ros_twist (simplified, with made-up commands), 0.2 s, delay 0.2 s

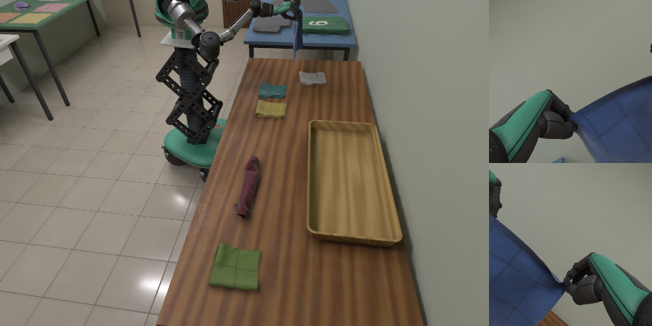R 605 -74 1112, 69 15 -71, 69 15 71, 0, tips 15 47 121, 22 55 125, 4 51 123, -12 51 122, -28 52 109. L 605 157 1112, 69 -17 -71, -71 3 -70, 0, tips 15 -41 125, 25 -48 125, 4 -49 126, -13 -47 121, -28 -48 109. Base. Camera 607 -1836 1680, -13 74 -66, 99 14 -3

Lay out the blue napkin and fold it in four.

right_twist: {linear: {x: 0.000, y: 0.000, z: 0.000}, angular: {x: 0.00, y: 0.00, z: 0.00}}
right_gripper: {position: 0.000}
right_thumb: {thumb_x: 0.000, thumb_y: 0.000, thumb_z: 0.000}
right_index: {index_x: 0.000, index_y: 0.000, index_z: 0.000}
right_middle: {middle_x: 0.000, middle_y: 0.000, middle_z: 0.000}
right_ring: {ring_x: 0.000, ring_y: 0.000, ring_z: 0.000}
right_little: {little_x: 0.000, little_y: 0.000, little_z: 0.000}
left_twist: {linear: {x: 0.000, y: 0.000, z: 0.000}, angular: {x: 0.00, y: 0.00, z: 0.00}}
left_gripper: {position: 0.000}
left_thumb: {thumb_x: 0.000, thumb_y: 0.000, thumb_z: 0.000}
left_index: {index_x: 0.000, index_y: 0.000, index_z: 0.000}
left_middle: {middle_x: 0.000, middle_y: 0.000, middle_z: 0.000}
left_ring: {ring_x: 0.000, ring_y: 0.000, ring_z: 0.000}
left_little: {little_x: 0.000, little_y: 0.000, little_z: 0.000}
cmd_vel: {linear: {x: 0.000, y: 0.000}, angular: {z: 0.00}}
